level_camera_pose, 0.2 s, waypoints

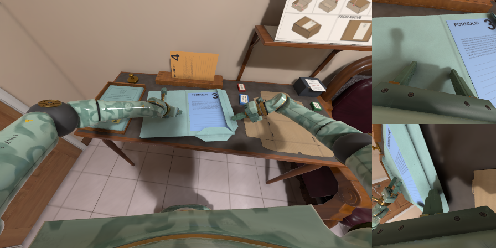R 266 535 423, -74 67 13, 66 75 -11, 0. L -72 532 481, 27 73 62, 92 0 -40, 79. Base. Head -3 54. Camera 573, 0 81 58, 100 0 0
R566634356426567513566575489000 L482633370527573562592500460079 B500500500 E500500

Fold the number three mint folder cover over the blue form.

R566635356427567513566575489000 L481635367527574561592499461080 E499499
